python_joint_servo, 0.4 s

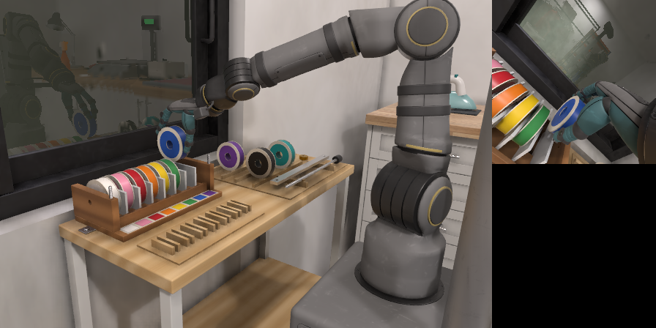R joints -71 -8 -56 117 -63 18 64, 533 74 112, 36 0 -93, 93 0 36, 70, tips 12 0 105, 18 83 106, 3 82 105. Torso joints 424. Base. Camera -76 667 322, 55 -78 -30, -81 -58 2
arm.servo_j([-1.233, -0.141, -0.979, 2.050, -1.095, 0.315, 1.110])
arm.gripper.move(0.070)
arm.move_thumb(0.012, 0.000, 0.105)
arm.move_index(0.018, 0.083, 0.106)
arm.move_middle(0.003, 0.082, 0.105)
torso.move(0.424)
base.move(0.000, 0.000, 0.000)

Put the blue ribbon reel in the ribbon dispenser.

arm.servo_j([-1.198, -0.127, -0.957, 2.080, -1.165, 0.279, 1.198])
arm.gripper.move(0.055)
arm.move_thumb(0.013, 0.014, 0.105)
arm.move_index(0.018, 0.077, 0.108)
arm.move_middle(0.003, 0.076, 0.105)
